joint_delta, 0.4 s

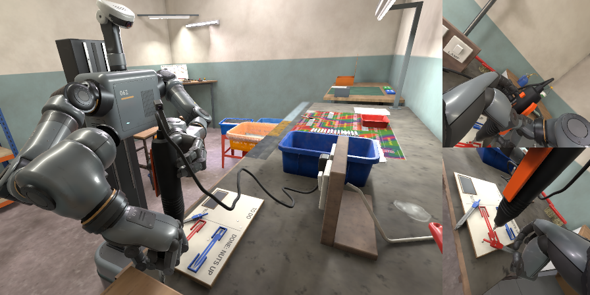R joints 21 53 8 90 70 -84 -28, 586 -456 40, -2 -1 -100, 84 54 -2, 0, tips 17 34 108, 24 53 110, 6 45 63, -14 42 57. L joints 62 -6 -63 65 -29 -31 167, 566 -379 196, 14 -99 -7, -99 -13 -4, 40, tips 17 -16 124, 26 -72 124, 6 -71 124, -13 -38 59. Torso joints 501. Base. Camera 816 -664 370, -42 83 -37, 90 43 -5

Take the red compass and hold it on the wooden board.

R499500501502500500501501t501508496i499493495m500500500r500500500 L502515484492458513556485t503473494i499512497m500514495r500500500 B500500500
